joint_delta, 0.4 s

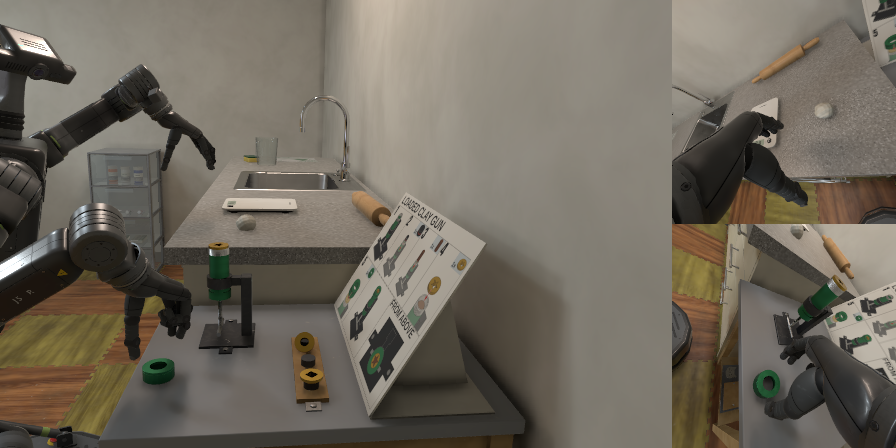R joints -28 51 69 111 96 -96 -44, 267 -520 66, 0 0 -100, 82 57 0, 70, tips 15 4 125, 24 89 126, 6 89 125, -10 40 66, -21 39 60. L joints 131 18 -83 107 86 -96 89, 435 -11 283, 0 0 -100, -100 0 0, 96, tips 15 12 123, 21 -106 124, 4 -106 125, -13 -107 122, -28 -104 102. Torso joints 179. Camera 157 -1300 437, 47 85 -23, 88 -48 3

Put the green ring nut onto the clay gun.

R498483478496484518477500t500500500i500500500m500500500r500500499l500500499 L499500499500499500500500
